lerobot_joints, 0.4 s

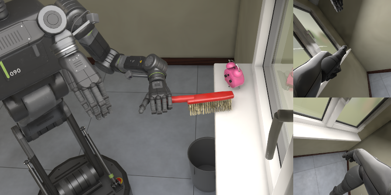R joints 118 7 -89 95 -99 91 -93, 430 73 270, 0 0 -100, 100 0 0, 96, tips 15 -12 123, 21 106 124, 4 106 125, -13 107 122, -28 104 102. L joints -10 20 22 118 -99 54 130, 418 268 20, 57 -39 -73, -61 40 -69, 0, tips 65 -95 80, 22 -43 66, 5 -39 64, -12 -39 65, -28 -42 69. Torso joints 386. Camera 1033 -142 867, -60 37 -70, 61 79 -10
{"right_j1.pos": 118.4, "right_j2.pos": 7.3, "right_j3.pos": -88.7, "right_j4.pos": 94.6, "right_j5.pos": -98.5, "right_j6.pos": 90.9, "right_j7.pos": -92.9, "right_grip.pos": 100, "right_thumb_x.pos": 14.9, "right_thumb_y.pos": -12.0, "right_thumb_z.pos": 123.1, "right_index_x.pos": 21.1, "right_index_y.pos": 105.6, "right_index_z.pos": 124.2, "right_middle_x.pos": 3.9, "right_middle_y.pos": 106.3, "right_middle_z.pos": 125.3, "right_ring_x.pos": -12.6, "right_ring_y.pos": 106.7, "right_ring_z.pos": 121.6, "right_little_x.pos": -28.2, "right_little_y.pos": 104.3, "right_little_z.pos": 102.2, "left_j1.pos": -10.2, "left_j2.pos": 20.0, "left_j3.pos": 22.2, "left_j4.pos": 118.5, "left_j5.pos": -98.7, "left_j6.pos": 54.1, "left_j7.pos": 129.9, "left_grip.pos": 0, "left_thumb_x.pos": 65.4, "left_thumb_y.pos": -94.6, "left_thumb_z.pos": 80.1, "left_index_x.pos": 21.8, "left_index_y.pos": -43.3, "left_index_z.pos": 66.3, "left_middle_x.pos": 4.9, "left_middle_y.pos": -39.4, "left_middle_z.pos": 64.5, "left_ring_x.pos": -11.6, "left_ring_y.pos": -38.8, "left_ring_z.pos": 65.3, "left_little_x.pos": -28.4, "left_little_y.pos": -41.5, "left_little_z.pos": 69.4, "t1.pos": 386.2}

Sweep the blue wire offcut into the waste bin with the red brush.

{"right_j1.pos": 118.4, "right_j2.pos": 7.3, "right_j3.pos": -88.7, "right_j4.pos": 94.6, "right_j5.pos": -98.5, "right_j6.pos": 90.9, "right_j7.pos": -92.9, "right_grip.pos": 100, "right_thumb_x.pos": 14.9, "right_thumb_y.pos": -12.0, "right_thumb_z.pos": 123.1, "right_index_x.pos": 21.1, "right_index_y.pos": 105.6, "right_index_z.pos": 124.3, "right_middle_x.pos": 3.9, "right_middle_y.pos": 106.3, "right_middle_z.pos": 125.3, "right_ring_x.pos": -12.6, "right_ring_y.pos": 106.7, "right_ring_z.pos": 121.6, "right_little_x.pos": -28.2, "right_little_y.pos": 104.3, "right_little_z.pos": 102.2, "left_j1.pos": -12.3, "left_j2.pos": 20.1, "left_j3.pos": 23.8, "left_j4.pos": 119.9, "left_j5.pos": -97.5, "left_j6.pos": 54.5, "left_j7.pos": 128.9, "left_grip.pos": 0, "left_thumb_x.pos": 64.0, "left_thumb_y.pos": -95.4, "left_thumb_z.pos": 80.0, "left_index_x.pos": 22.0, "left_index_y.pos": -44.2, "left_index_z.pos": 63.3, "left_middle_x.pos": 5.6, "left_middle_y.pos": -42.0, "left_middle_z.pos": 61.0, "left_ring_x.pos": -11.7, "left_ring_y.pos": -41.2, "left_ring_z.pos": 62.4, "left_little_x.pos": -28.4, "left_little_y.pos": -41.7, "left_little_z.pos": 68.5, "t1.pos": 386.3}
